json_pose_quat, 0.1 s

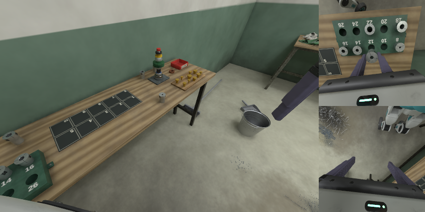R 400 -299 325, 0 0 -100, 0 100 0, 128. L 115 672 134, 0 0 -100, -87 49 0, 43. Base. Camera 150 17 541, 70 15 -70, 21 -98 0
{"right": {"position": [0.400, -0.299, 0.325], "rotation": [0.000, 0.000, 1.000, 0.001], "gripper": 0.128}, "left": {"position": [0.115, 0.672, 0.134], "rotation": [0.002, 0.507, -0.862, 0.001], "gripper": 0.043}, "base": [0.000, 0.000, 0.000]}

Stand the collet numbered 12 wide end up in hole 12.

{"right": {"position": [0.399, -0.299, 0.325]}, "left": {"position": [0.111, 0.664, 0.114], "rotation": [0.002, 0.507, -0.862, 0.000], "gripper": 0.033}}
